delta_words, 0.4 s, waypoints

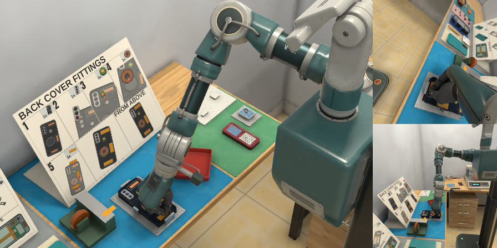R -74 1255 939, 19 97 18, -75 26 -61, 0, tips 15 38 124, 17 50 125, 6 44 68, -10 41 61, -22 40 55. Base. Camera 1294, -1 70 71, 100 1 0

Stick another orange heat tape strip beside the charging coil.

R left 1 down 7 near 1t502505499i500498499m500500500r500500500l500500500 B500500500
